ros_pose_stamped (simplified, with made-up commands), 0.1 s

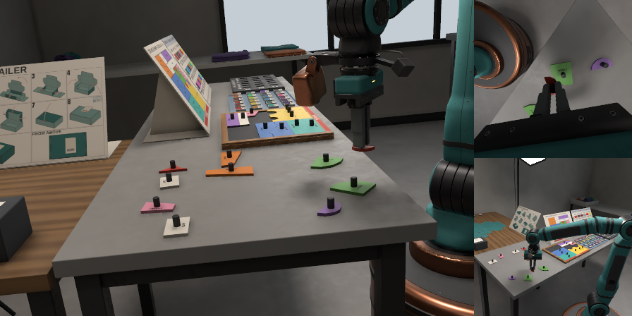R 337 392 89, -1 1 -100, 42 91 0, 11. Camera 377 1248 331, 21 -93 -30, -98 -19 -9
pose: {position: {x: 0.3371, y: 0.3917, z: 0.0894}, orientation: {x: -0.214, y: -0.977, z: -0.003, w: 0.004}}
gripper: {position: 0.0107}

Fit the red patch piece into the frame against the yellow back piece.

pose: {position: {x: 0.3714, y: 0.3135, z: 0.0887}, orientation: {x: -0.049, y: -0.999, z: -0.001, w: 0.001}}
gripper: {position: 0.0000}
